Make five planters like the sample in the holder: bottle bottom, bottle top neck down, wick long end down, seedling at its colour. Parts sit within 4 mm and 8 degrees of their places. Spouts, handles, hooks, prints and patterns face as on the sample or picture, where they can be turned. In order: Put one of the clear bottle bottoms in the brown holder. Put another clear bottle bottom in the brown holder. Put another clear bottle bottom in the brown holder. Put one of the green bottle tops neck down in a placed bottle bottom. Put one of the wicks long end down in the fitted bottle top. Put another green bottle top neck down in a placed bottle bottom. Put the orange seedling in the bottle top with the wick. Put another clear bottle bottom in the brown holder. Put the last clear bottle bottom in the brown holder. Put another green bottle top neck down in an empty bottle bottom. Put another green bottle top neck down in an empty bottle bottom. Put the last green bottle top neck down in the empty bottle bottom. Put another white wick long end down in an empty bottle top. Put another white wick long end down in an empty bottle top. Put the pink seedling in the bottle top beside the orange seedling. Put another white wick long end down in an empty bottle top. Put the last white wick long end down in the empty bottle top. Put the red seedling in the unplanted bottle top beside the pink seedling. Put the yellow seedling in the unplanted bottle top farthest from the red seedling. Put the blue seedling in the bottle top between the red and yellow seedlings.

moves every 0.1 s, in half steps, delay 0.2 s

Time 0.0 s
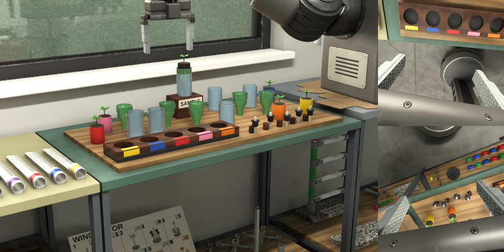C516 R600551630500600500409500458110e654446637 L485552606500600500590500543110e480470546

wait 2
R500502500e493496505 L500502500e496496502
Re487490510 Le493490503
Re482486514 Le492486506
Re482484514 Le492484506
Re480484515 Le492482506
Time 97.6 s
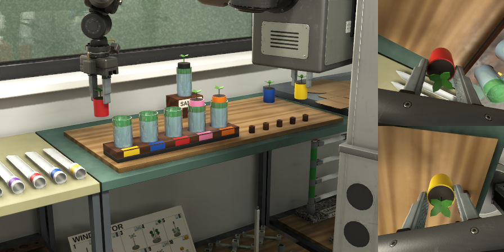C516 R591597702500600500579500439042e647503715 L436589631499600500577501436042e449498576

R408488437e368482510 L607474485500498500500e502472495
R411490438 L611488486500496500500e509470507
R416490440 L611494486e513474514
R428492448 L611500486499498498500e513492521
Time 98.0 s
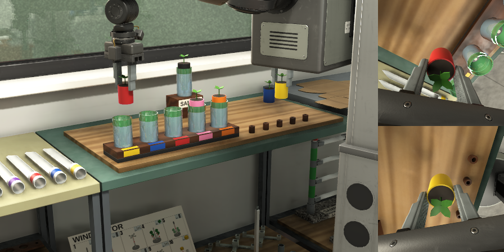C516 R572594690500600500579500439042e622500719 L456581629499600500578501437042e448490572

R438494457 L607502487499498498500e516500528
R458496472 L590504488e516504528
R475496482 L572506491499498498500e515504526
L551508492
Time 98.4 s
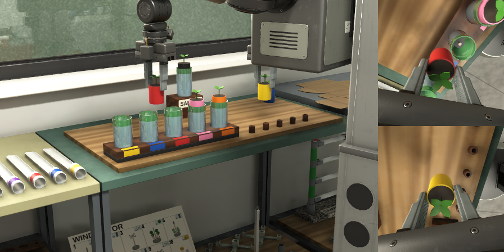C516 R558592680500600500579500439042e600498717 L478581626500600500579501439042e450487576

R497498497 L531506496
L512504497
L504502498
L500500500
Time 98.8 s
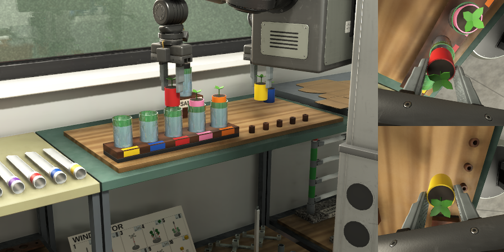C516 R556592678500600500579500438042e595498716 L487582625500600500579500439042e453488580

hold
hold
L500510500
L499522498
L501536497
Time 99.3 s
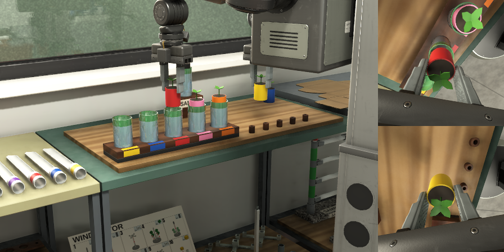C516 R556592678500600500579500439042e595498716 L487583625500600500579500439042e453489581

L501544497
L501542497
L500532500
L500518500
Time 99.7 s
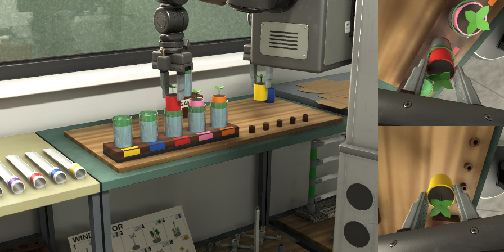C516 R556592678500600500579500439042e595498716 L487589624500600500579500439042e453494582

L500510500501500502510
hold
L500500500500500500500
hold
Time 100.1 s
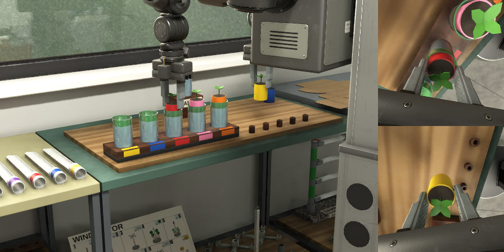C516 R556592678500600500579500439042e595498716 L487594624500600500579500439042e453497582

hold
hold
R500486500 L499490498
R500468500 L502478499
R500442500e506448493 L502460499
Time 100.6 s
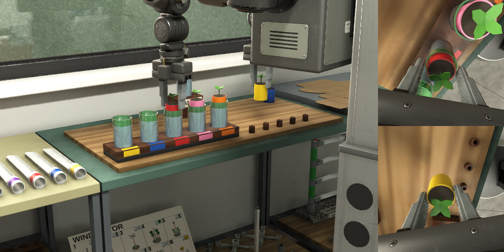C516 R556592678500600500579500439042e595498716 L487594624500600500579500439052e453498582

R502424499e511420489 L502450499
R502420499e513416486 L499446498
R501430497e514438487 L499454498
R500450500 L500470500
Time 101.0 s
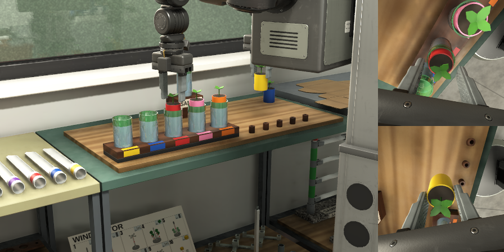C516 R556582679500600500579500439042e597488715 L487587625500600500579500439052e453492581

R499470503 L501486502
R498488501 L501496502
R500496500
R500498500502498499500
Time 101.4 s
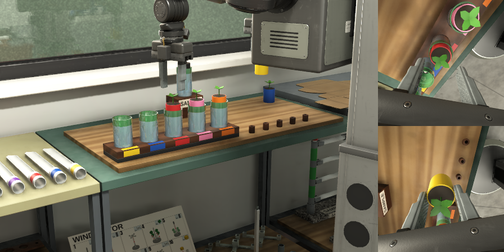C516 R556571678500600500579500439042e600479713 L487581624500600500579500439052e453488580

hold
R500500500500500500500
B500500504
L500500500 B500500516
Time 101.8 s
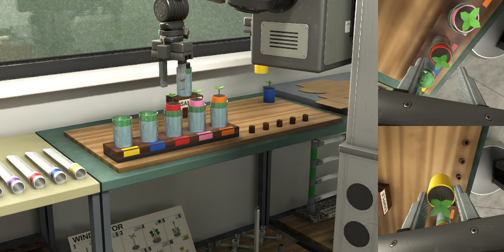C516 R556570678500600500579500439042e599478713 L487580624500600500579500439052e453487580

B500500534
R496498495 L496500495 B500500551
B500500563
B500500569
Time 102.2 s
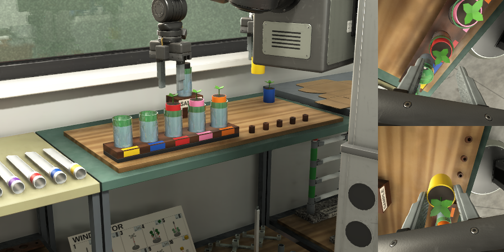C516 R551571677500600500582500442042e593478714 L485580620500600500582500443052e452487574

B500500570
B500500565
B500500555
B500500541
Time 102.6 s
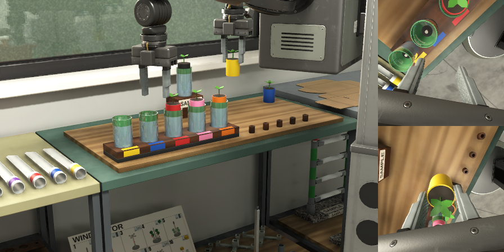C516 R530570668500600500591500459042e564478712 L475580599500600500591500459052e453487548

B500500525
hold
R504500505 L504500505
hold
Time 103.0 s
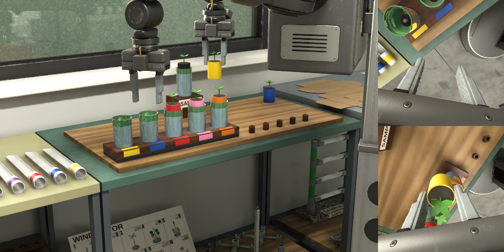C516 R517570659500600500596500471042e546478708 L472580584500600500596500471052e456487531

L501500502
hold
hold
hold
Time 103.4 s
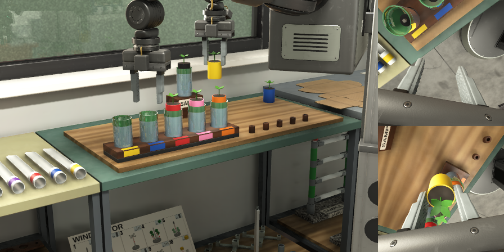C516 R518571660500600500596500471042e546478708 L472580585500600500596500471052e456487532

hold
R490500491500498500500 L502502488500500500512
R478500479500496500500 L499508472
R456498458500492500500 L497516442
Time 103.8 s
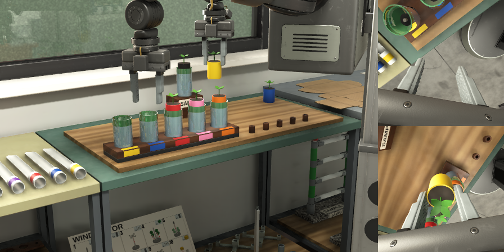C516 R518570660500600500596500471042e546478708 L472580585500600500596500471052e456487532

R436498440500488500500 L496522419
R422498429500486500500 L496526404
R418500424500486500500 L498528397
R418498424500486500500e429496419 L498528399e495516406
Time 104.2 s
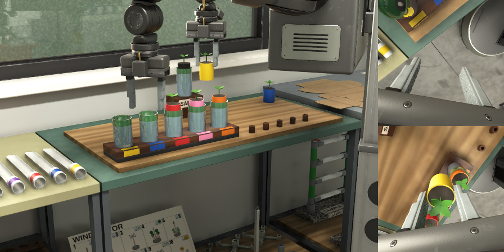C516 R509570653500600500597500476042e537478702 L472583575500600500596500471064e454490522

R416500425500484500500e431498414 L500528402
R416498425501484502500e439498413 L500522418
R416500425499486503500e446502412 L500518433
R417498427499486503500 L498512455
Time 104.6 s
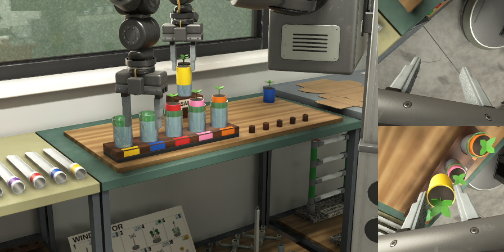C516 R492570638501600500599499486042e522478685 L471589555500600500596500471064e453493503

R417500427501486502500 L499506472
R417504427500484500500
R417508427500484500500 L500502496
R420518430499486503500
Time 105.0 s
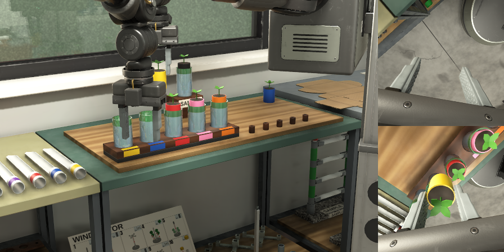C516 R475570622500600500600500496042e511479667 L471592544500600500596500471064e454496493

R427530435499488503500 L500500500
R444544450501490502500
R463548468501494502500
R483542485
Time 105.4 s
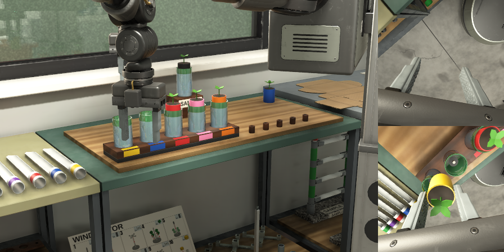C516 R459574608500600500600500507042e504484645 L471592544500600500596500471064e454496492

R492528497
R499514503500498500500
R501504502
hold
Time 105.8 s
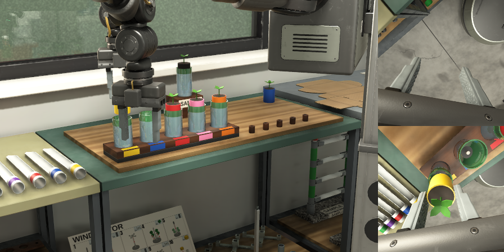C516 R454582603500600500600500509042e501491637 L471592544500600500596500471064e454496492

hold
hold
R499510498
R498522496
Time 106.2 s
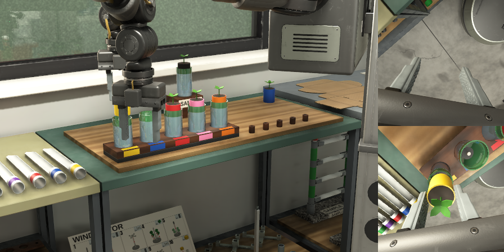C516 R454583603500600500599500510042e501491636 L471592544500600500596500471064e454496492

R498536496
R499544498
R500540500e498520494
R500530500
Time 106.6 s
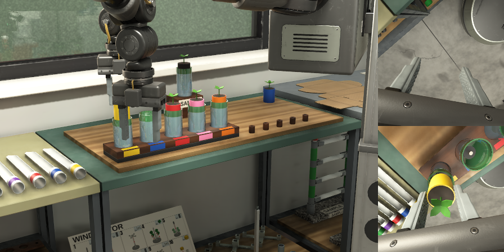C516 R453587603500600500599500510042e501494635 L471592544500600500596500471064e454496492

R501518502
R500510500500500500510
hold
hold
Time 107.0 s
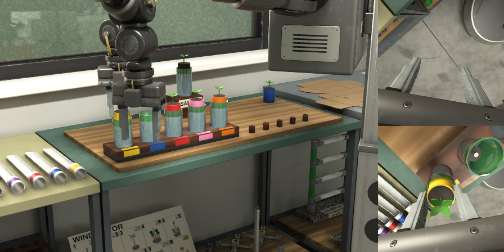C516 R453594603500600500599500510042e500498634 L471592544500600500596500471064e454496492

hold
hold
hold
R502490499
R502480499
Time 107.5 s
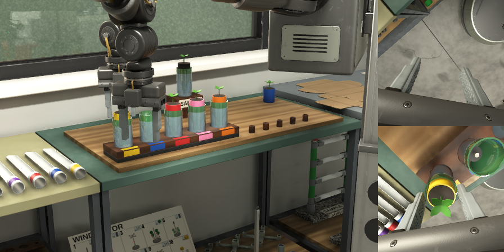C516 R453594603500600500599500510052e500499634 L471592544500600500596500471064e454496492

R500462500
R500450500
R500446500
R501454502
